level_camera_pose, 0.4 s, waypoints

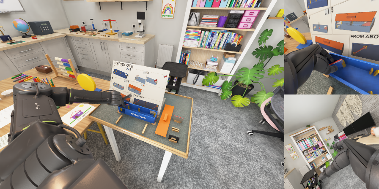R 528 230 -29, -19 15 97, 92 -31 23, 81, tips 13 -10 103, 18 89 104, 3 90 105, -11 90 102, -24 88 86. L -124 536 537, 30 95 13, 44 -1 -90, 7, tips 12 -25 105, 13 -54 106, 5 -36 62, -8 -35 54, -18 -33 50. Base. Head 40 39. Camera 596, 0 63 77, 100 0 0
R632558243481515597592469523081t500500500i500500500m500500500r500500500l500500500 L469634384530595513544499410007t500500500i500500500m500500500r500500500l500500500 B500500500 E500500

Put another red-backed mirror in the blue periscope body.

L473626383528595512541500409010t500502500i500499499r500501501 E499500
